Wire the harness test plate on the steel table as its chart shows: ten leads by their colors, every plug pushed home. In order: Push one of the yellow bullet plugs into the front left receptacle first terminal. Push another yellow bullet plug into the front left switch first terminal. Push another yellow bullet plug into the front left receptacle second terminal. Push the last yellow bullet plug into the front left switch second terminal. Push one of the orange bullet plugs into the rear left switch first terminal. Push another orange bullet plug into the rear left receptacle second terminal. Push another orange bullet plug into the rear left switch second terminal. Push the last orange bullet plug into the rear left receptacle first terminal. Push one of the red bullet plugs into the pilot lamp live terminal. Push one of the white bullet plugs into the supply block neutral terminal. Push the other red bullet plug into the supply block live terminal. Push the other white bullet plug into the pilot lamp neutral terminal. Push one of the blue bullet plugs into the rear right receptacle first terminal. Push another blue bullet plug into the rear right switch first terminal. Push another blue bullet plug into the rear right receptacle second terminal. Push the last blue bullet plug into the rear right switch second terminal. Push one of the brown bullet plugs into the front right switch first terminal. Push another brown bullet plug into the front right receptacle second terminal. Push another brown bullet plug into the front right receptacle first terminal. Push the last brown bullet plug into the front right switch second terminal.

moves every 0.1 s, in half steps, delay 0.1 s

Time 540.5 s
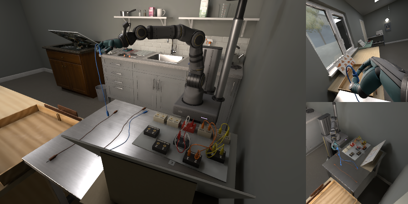C529 R442543425459546422412500547002t516528590i515547591m506538552e559527476

R538572468502478499500
R568548436502460499500
R593532411500444500500
R617534386502424499500
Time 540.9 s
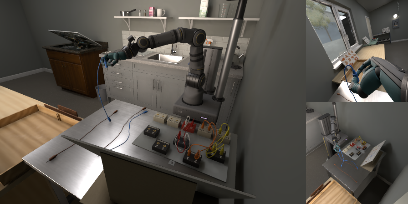C529 R454554415477547415404501526002t516528590i515547591m506538552e562526480

R630540369500406500500
R629550368498384501500
R619554375497368502500
R611556391496356501500
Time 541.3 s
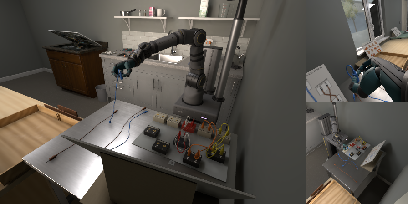C529 R474561397522548415403501475002t516528590i515547591m506538552e558527477

R607562406497352500500
R616580414497356500500
R629600419499366498500
R636628422499384498500
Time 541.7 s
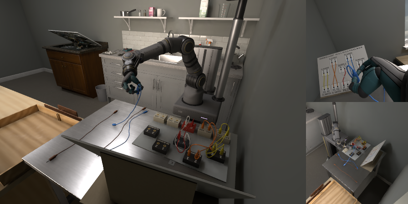C529 R496575382579547461456500410001t516529590i515547591m506538552e539539462

R637652423500400497500e445608404
R618666435499422498500e462606409
R596668448500440500500t500513493
R564652466500460500500t500509495i502491494
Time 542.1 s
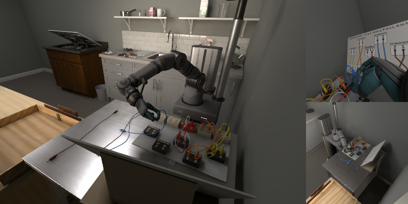C529 R515601373588547498498499400001t516529590i515547591m506538552e531555448

R537628483t500511494i502489493
R517596493500490500500t501512493i503488492
R506566498t500513492i502487491
R502538499t501513493
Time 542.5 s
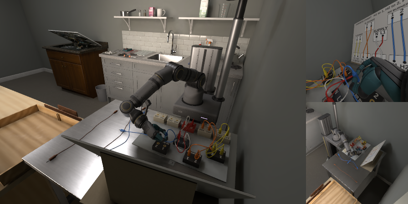C529 R518615372588547504505499400002t515529590i516547591m506538552e529566443

R500518500t500508496i502491495
Rt500505498i501494497
hold
hold
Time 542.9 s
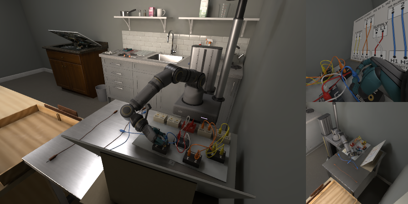C529 R519618372588547504505500400002t515528590i517547592m506538552e528567443

hold
hold
hold
hold
R498500501
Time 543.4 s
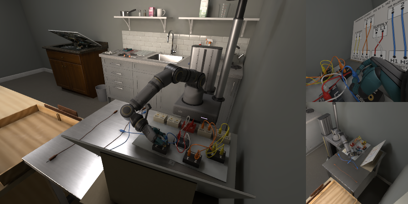C529 R519618372588547504505500400002t515528590i517547592m506538552e528567443

R495508504500500493500
R491516504501500487500
R491520504501500487500
R494518502
R497514500
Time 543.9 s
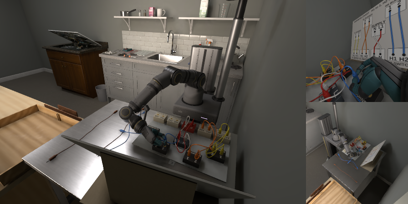C529 R517620372591542504505500400002t515528590i517547592m506538552e526571443

R499510498
hold
Rt501507497i500493496
Rt501508496i500492495
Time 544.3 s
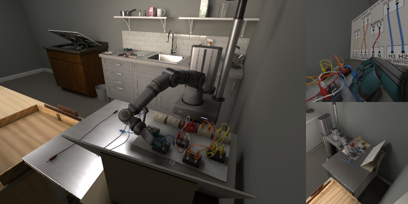C529 R517621372591541504505499400002t515528590i516547592m506538552e526573442

Rt501510495i501491494
R500502500t502511494i503489493
Rt502513494i503488492
Rt502514493i503487491
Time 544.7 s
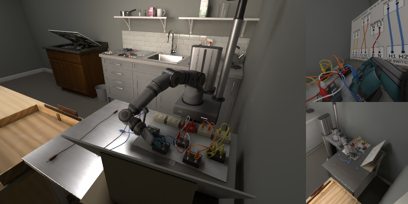C529 R517621372591541504505499400002t515528590i515548591m506538552e526573442

hold
hold
R501504502t502517490i504484488
R501506502t502518490i504483488
R501508502501500509500t502519489i504482487
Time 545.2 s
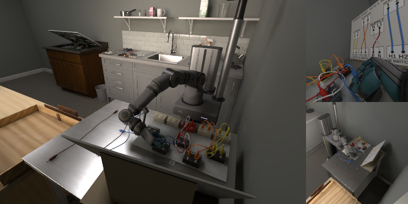C529 R517621372591541504505499400002t516528590i515548591m506538552e526573442

R500506503500500517500
R500506503500500527500
R500502503498500528500
R498504501498500521500
